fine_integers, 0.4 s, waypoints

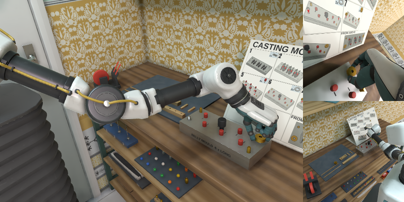R 501 -690 61, 3 -5 -100, 35 -93 6, 12, tips 13 29 124, 16 66 126, 7 45 62, -10 43 56, -22 42 51. Base. Camera -99 -854 522, 63 61 -48, 65 -75 -10
50121,-68957,6146,30378,5545,294,1199,1309,2854,12405,1611,6616,12557,680,4489,6246,-1013,4262,5592,-2192,4187,5061,0,0,0

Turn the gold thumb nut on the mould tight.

50103,-68932,6161,30398,5443,284,2321,1373,2064,12419,1510,7442,12565,680,4389,6846,-1013,4162,5992,-2192,3987,5461,15,0,0
